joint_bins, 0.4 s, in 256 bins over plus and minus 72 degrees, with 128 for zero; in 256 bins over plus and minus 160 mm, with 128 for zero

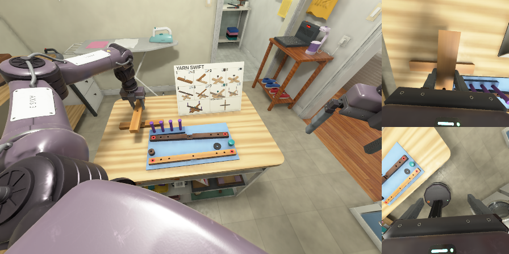R joints -32 146 54 103 -82 45 147, 454 -189 376, 0 0 -100, 0 -100 0, 110. L joints 106 67 -120 64 -78 12 120, 482 561 125, 1 0 -100, 55 -84 1, 39. Torso joints 777. Base. Head 28 51. Camera 123 38 642, 56 30 -78, 47 -88 0

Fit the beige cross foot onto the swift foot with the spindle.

128 128 128 128 128 128 128 255 123 125 127 120 132 131 126 68 128 128 128 128 128 128
